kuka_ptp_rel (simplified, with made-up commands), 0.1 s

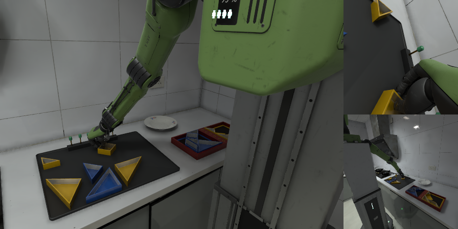R joints -27 46 32 -4 64, 37 -717 27, -32 -23 -92, 65 -76 -3, 0, tips 15 41 124, 24 54 125, 6 54 125, -10 41 58. Torso joints 909. Base. Camera 354 157 550, -60 -71 -36, -78 63 6

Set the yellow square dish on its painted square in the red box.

PTP_REL {A1 -2.87, A2 1.07, A3 3.75, A4 -1.84, A5 2.37}
SET_ring({ring_x 0.0, ring_y 0.8, ring_z -1.5})
